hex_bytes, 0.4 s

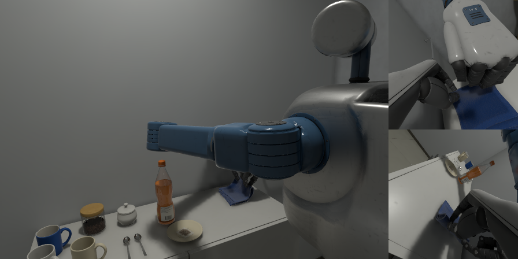R 253 550 1185, -14 94 30, -92 -1 -40, 0, tips 22 56 175, 23 78 177, 9 64 89, -15 61 80, -31 59 72. L 220 549 1275, 3 100 -7, -91 -1 -41, 0, tips 22 -57 175, 23 -80 177, 9 -64 89, -14 -61 80, -31 -59 72. Camera 636, -1 21 98, 100 5 0

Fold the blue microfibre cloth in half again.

864604921800800800FFF8008008008008008008008008008008008008008008007E760793C800800800FFF800800800800800800800800800800800800800800800
